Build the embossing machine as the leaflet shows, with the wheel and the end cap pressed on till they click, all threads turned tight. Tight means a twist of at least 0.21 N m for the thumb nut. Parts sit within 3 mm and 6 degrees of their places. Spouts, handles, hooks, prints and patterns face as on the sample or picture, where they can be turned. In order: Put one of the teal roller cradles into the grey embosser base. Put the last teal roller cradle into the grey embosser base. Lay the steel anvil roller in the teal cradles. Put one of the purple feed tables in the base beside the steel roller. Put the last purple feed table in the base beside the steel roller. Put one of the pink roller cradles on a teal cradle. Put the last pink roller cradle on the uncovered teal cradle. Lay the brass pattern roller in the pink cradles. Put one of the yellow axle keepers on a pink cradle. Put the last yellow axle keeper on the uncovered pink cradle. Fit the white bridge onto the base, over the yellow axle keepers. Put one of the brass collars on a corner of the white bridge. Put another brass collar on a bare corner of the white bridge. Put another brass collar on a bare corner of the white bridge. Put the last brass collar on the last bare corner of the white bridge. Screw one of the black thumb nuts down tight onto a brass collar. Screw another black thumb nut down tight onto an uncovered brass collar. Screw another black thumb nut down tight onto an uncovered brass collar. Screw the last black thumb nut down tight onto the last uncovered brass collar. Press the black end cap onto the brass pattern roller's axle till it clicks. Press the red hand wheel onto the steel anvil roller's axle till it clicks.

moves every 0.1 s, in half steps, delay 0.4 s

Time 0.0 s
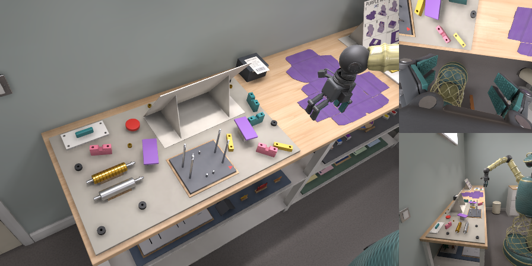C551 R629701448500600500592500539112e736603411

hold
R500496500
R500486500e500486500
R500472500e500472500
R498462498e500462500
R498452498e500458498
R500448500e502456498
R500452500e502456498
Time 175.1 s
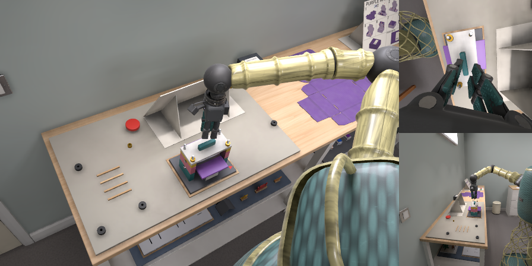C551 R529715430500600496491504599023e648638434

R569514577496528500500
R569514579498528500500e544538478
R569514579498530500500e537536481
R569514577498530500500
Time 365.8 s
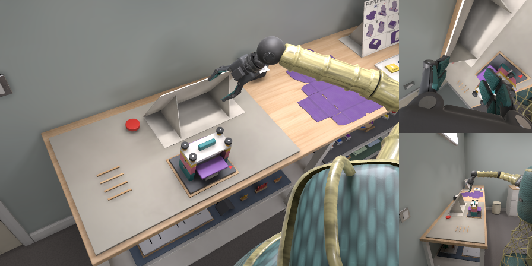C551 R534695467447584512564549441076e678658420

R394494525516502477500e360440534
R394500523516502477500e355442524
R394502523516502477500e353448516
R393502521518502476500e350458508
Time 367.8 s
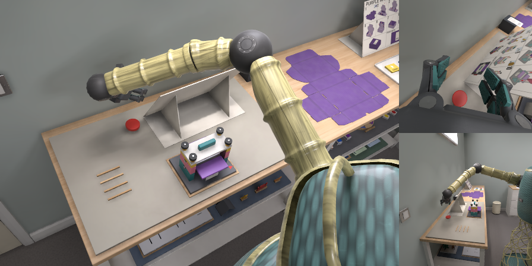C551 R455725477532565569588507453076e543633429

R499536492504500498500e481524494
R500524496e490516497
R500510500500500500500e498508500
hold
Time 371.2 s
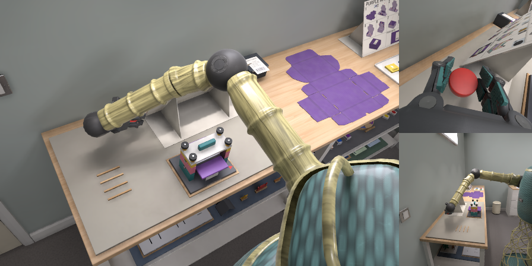C551 R457744466540559570587500450057e532645427

R523390468479510512500e571444508
R523390466479510514500e569450506
R527390466479510514500e571454504
R531394465479508514500e575458504
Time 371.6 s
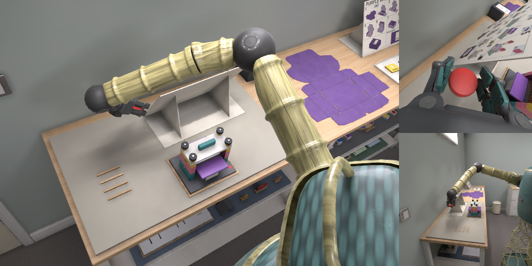C551 R462721459537573558584500445057e547629430

R545402466479510516500e587466507
R563412465477510516500e603476512
R586432467475510518500e622488516
R600454470475510518500e634502517
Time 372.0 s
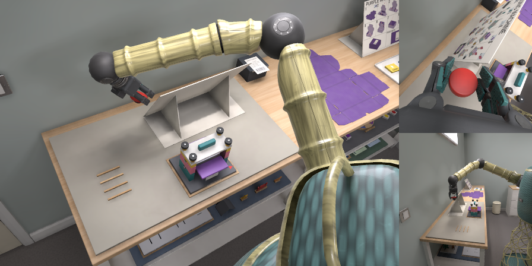C551 R467697451532584544580500440057e563618431

R610476473477510516500e640518515
R612490477479510516500e643530510
R612498477481510516500e645542506
R614498476481508516500
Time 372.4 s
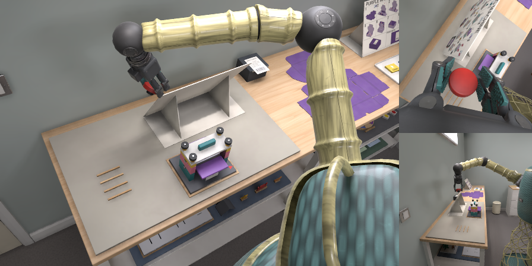C551 R482680444522593528576501435057e585612434

R617504478481508516500
R615512482479510516500e645568484
R607530489479510518500
R600550496480510520500
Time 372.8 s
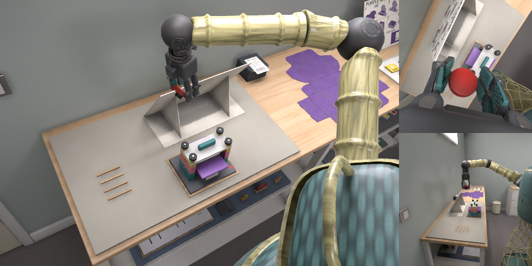C551 R507678439511598513571501430057e616618436

R589570505480510520500
R575584512482508520500
R558596519484508519500
R546602522486508519500
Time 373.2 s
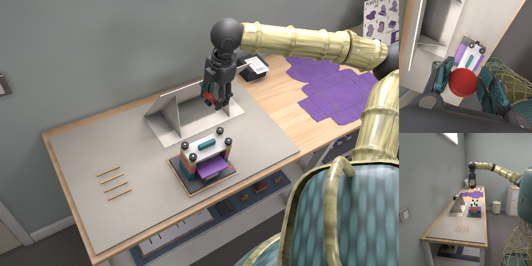C551 R531683436498600499566501425057e648632432

R542602525486508519500
R542602525486508519500
R544602522488508519500
R542600523490508519500
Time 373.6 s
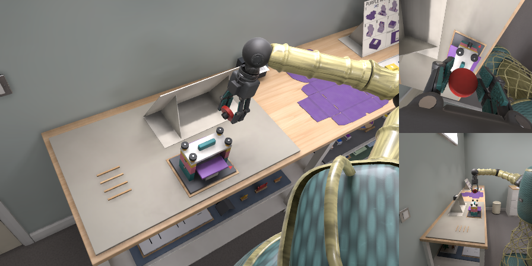C551 R546702439482597486561500421057e672652424

R534596519489508517500
R525592514491506513500
R511586507495504508500
R500580498498502504500
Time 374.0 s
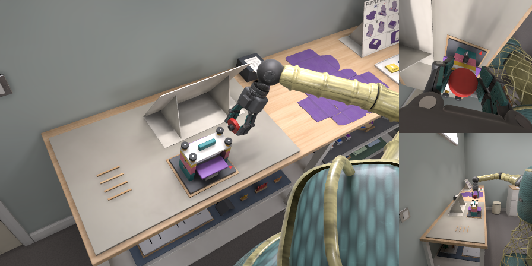C551 R555725444467592477557500418057e685666415

R491566493500502502500
R489552491
R491534493
R496518496
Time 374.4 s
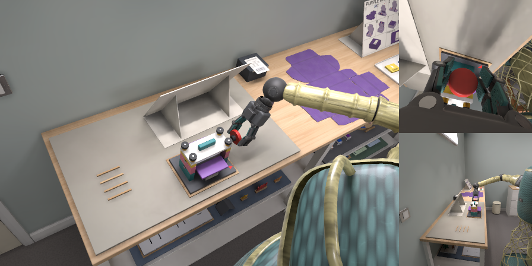C551 R560745447458587473553500415057e690672410

R498508498
hold
hold
hold
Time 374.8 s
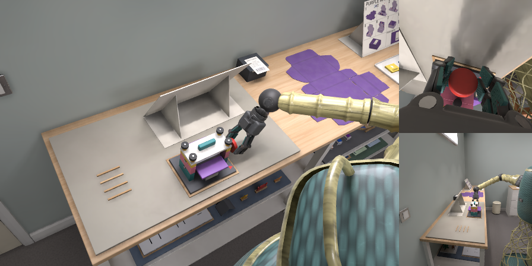C551 R558755446457586473553500415057e688671413

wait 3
R498500496
R496500494
R494498495
R492498495
R489498493
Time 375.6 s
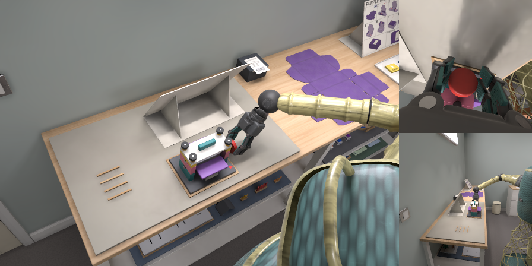C551 R558756446457586473553500415057e687671413

R489498493
R491498493
R492500495
R490500495
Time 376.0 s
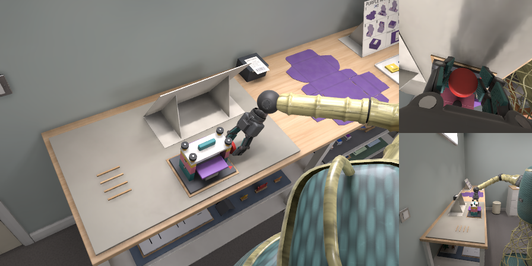C551 R557756445457586473553500415057e686670414

R489498493
R489498493
R489498493
R487498491
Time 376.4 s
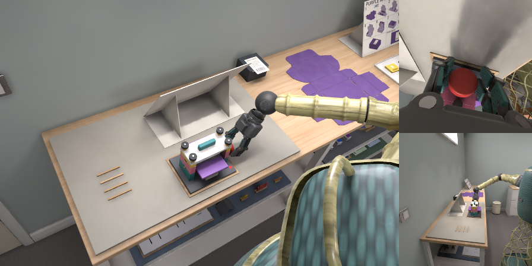C551 R555756444457586473553500415057e685670415

R485498489
R485498489500500500500
R487498491
R489498493
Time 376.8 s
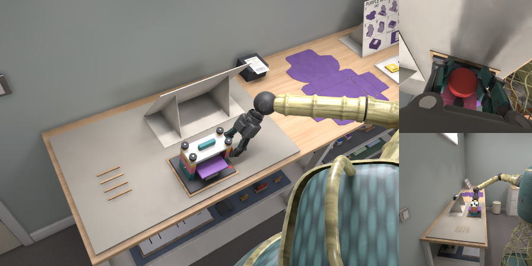C551 R553756443457587474553500415058e684669416

R494498495
R498498496
R500498496
R500498498
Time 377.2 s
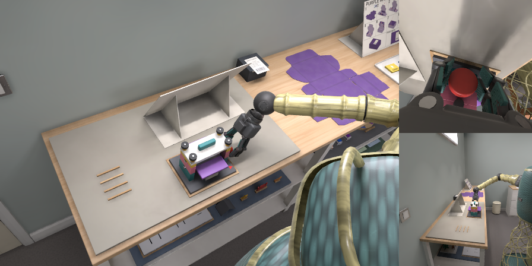C551 R553756443458587473553500415058e683668417

hold
R500500500
hold
hold
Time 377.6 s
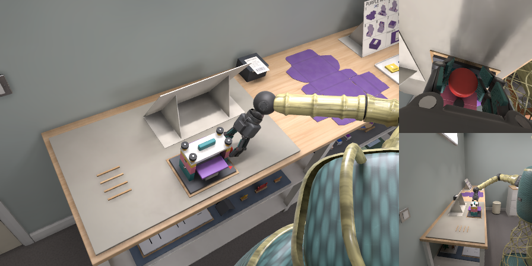C551 R553756443458587473553500415057e683669417

R502502500
hold
hold
hold
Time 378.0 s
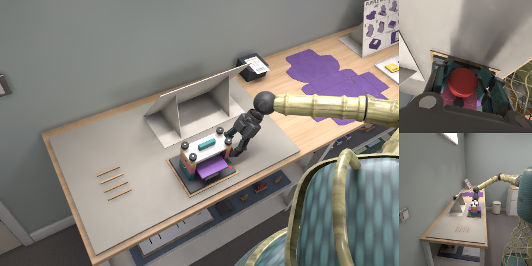C551 R554756443458587474553500415057e684669416

R502500500500500500514
hold
hold
hold
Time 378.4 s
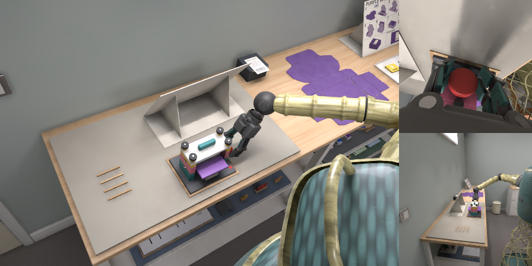C551 R553756443458587474553500415057e684669416

R500494500
R500486500
R504470502
R508448503
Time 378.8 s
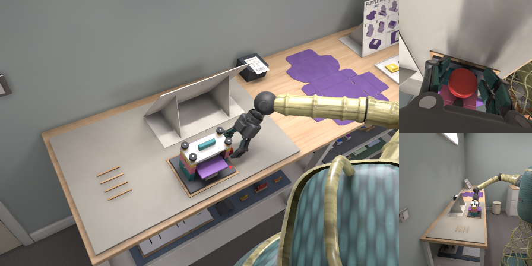C551 R554756443457587473553500415072e685669415

R512428501
R516416495
R515410489
R515412483
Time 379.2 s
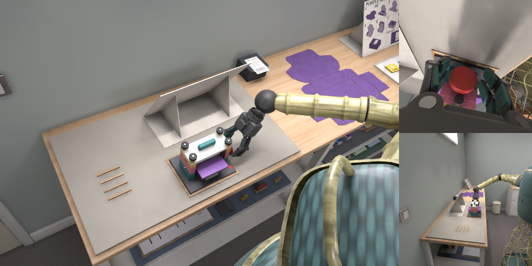C551 R554753444457587474553500415072e686670414

R512422479
R508436481
R505452486
R503468492
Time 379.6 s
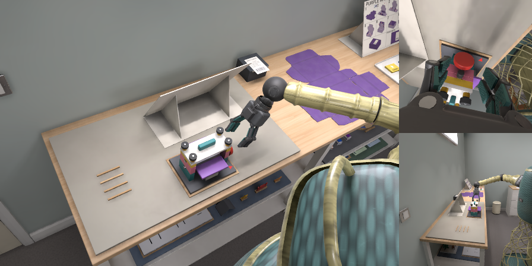C551 R558735443457587474553501415072e692672409

R501482494
hold
hold
hold
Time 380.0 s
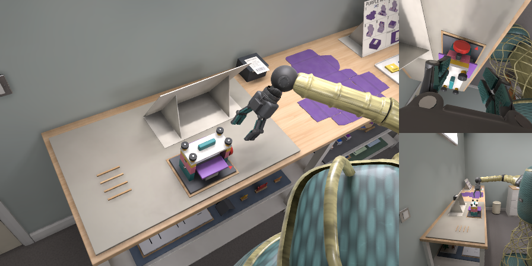C551 R560721439457587474553501415072e695674405

hold
hold
hold
hold
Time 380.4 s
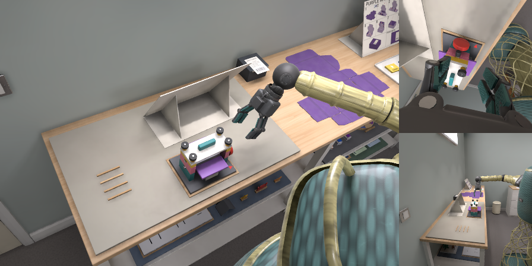C551 R561719439458587474553500415072e695675405

hold
hold
hold
hold
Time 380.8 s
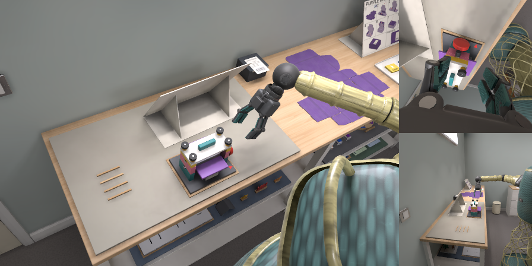C551 R561719439458587474553500415072e695675405

hold
hold
hold
hold
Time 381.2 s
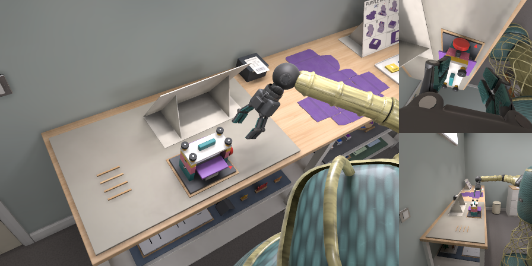C551 R561719439458587474553500415072e695675405

done
